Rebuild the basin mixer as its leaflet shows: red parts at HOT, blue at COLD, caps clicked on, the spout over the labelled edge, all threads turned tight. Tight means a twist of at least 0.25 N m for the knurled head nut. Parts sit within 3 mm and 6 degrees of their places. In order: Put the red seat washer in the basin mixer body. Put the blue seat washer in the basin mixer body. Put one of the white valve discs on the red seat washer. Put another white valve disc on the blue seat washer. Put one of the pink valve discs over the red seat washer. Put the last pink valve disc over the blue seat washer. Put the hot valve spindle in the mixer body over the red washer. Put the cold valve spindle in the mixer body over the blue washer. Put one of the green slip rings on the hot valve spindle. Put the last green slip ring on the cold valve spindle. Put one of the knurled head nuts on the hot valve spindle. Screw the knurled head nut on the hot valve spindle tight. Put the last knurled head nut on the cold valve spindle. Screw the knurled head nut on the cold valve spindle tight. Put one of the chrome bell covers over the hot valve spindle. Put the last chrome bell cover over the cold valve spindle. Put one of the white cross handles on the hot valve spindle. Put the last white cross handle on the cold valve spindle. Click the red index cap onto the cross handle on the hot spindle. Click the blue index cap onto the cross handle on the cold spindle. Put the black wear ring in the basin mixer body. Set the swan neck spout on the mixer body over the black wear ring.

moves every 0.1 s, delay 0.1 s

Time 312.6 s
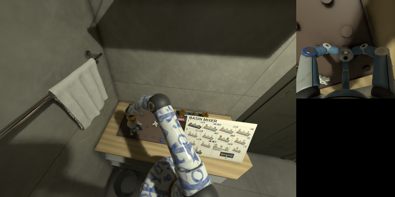C545 R473705360500600500405500468035t500474632i522513632m479512632e515583322

R517484506500501500500i496498498
R533480511500502500500
R547478515500503500500
R554479517499504500500m504498498
R555481518499504500500i496497498
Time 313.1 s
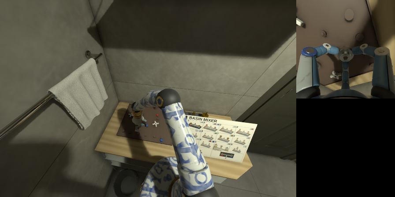C545 R489696365500600501404500471035t500474632i522513632m479512632e528574322

R556483518500504500500
R557484518500503500500
R557484519500503500500t500503499
R556485519500504500500
R556485518499504500500
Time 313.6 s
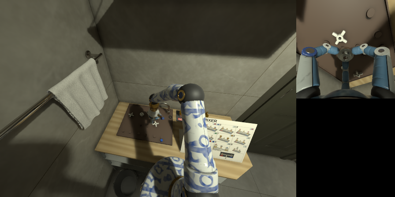C545 R517687373499600501403499477035t500474632i522512632m479512632e544569320

R556485519499504499500
R557486519500503499500
R557487519500503500500
R557487519500504500500
R556487519500504500500
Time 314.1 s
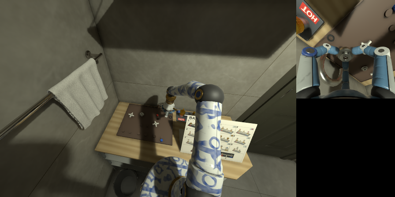C545 R547680383499600500401499483035t500474632i522512632m479512632e560569318

R557487520500504499500
R556489519500504499500
R548493517501504500500
R538496513501503500500
R524500508
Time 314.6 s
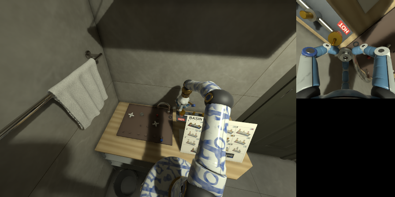C545 R576674392499600500400499490035t500474632i522512632m479512632e572577319

R513503504
R505504502
hold
R500501501
R500500500
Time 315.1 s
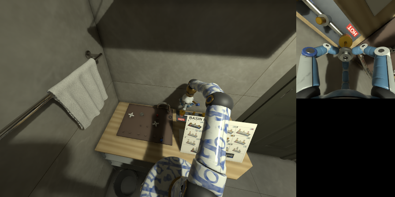C545 R583675395500600500400500491035t500474632i522512632m479512632e575581320

hold
hold
hold
R500505500
R500509500
R500509500
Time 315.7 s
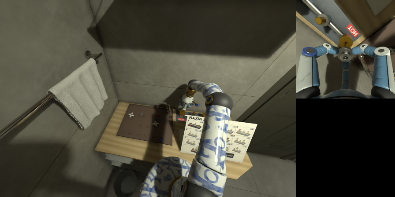C545 R583677395500600500400500491035t500474632i522512632m479512632e575581321

R500507500
R500507500
R500508500
R500510500500501500500
R500513500
